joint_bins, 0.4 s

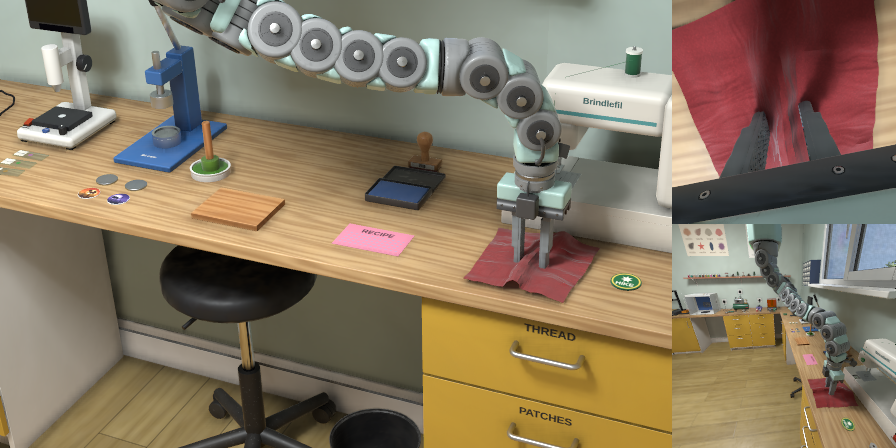R joints -65 17 23 6 28 -29 -66, 628 278 13, 0 0 -100, 100 -1 0, 32. Torso joints 425. Camera 1068 -1290 996, -40 78 -49, 90 43 -5

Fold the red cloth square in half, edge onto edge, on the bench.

128 128 128 128 128 128 128 53 128
